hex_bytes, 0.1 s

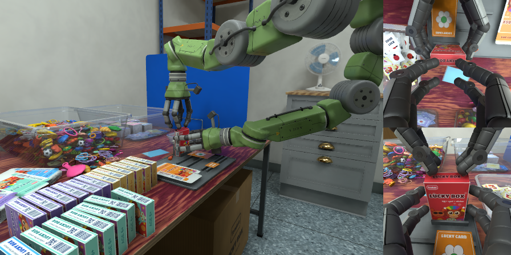R -25 212 803, -86 20 46, 47 0 88, 65, tips 18 -41 147, 18 41 147, -18 41 147, -18 -40 147. L -47 155 818, 1 100 -1, -51 0 -86, 25, tips 18 20 146, 18 -21 146, -18 -20 146, -18 20 146. Base. Camera 269, 0 20 98, 100 -1 0

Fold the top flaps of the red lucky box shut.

8038038058008008007DB8008198008007E78008007E67FF80081A7FF7FD8027F8800800800C8F80082C8008007DD7F68007D38038008257FF800800800
